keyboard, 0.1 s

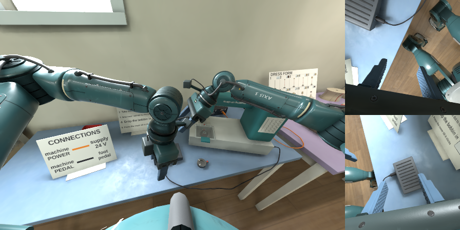R 34 306 340, -61 79 -5, -6 1 100, 60. L -45 332 180, -16 98 -8, 40 -1 -92, 60. Base. Head 3 38. Camera 529, 0 61 79, 100 0 0

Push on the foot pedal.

esc
